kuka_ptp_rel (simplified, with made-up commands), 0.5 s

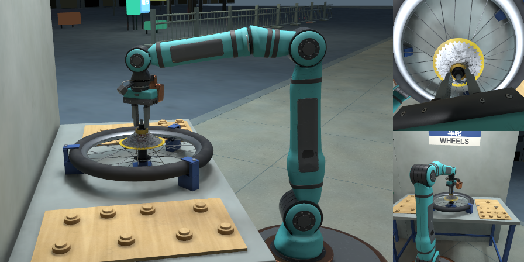R joints 19 -2 102 0 81 112, 602 -184 167, 0 0 -100, 75 -66 0, 31. Camera 884 1357 601, -29 -92 -28, -95 30 0

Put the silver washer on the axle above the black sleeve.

PTP_REL {A1 4.58, A2 3.78, A3 -9.02, A4 -0.01, A5 5.26, A6 -4.59}
